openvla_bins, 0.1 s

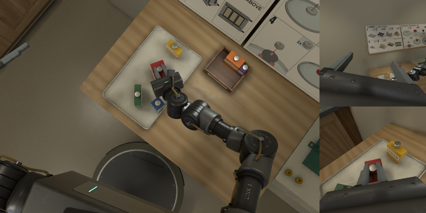R 0 -145 1237, -29 -68 68, 93 -35 4, 21. L -368 -194 770, 78 -60 15, 58 80 16, 110. Camera 2123, 0 -13 -99

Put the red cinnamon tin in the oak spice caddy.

128 128 124 128 128 128 1 128 128 128 128 128 128 255
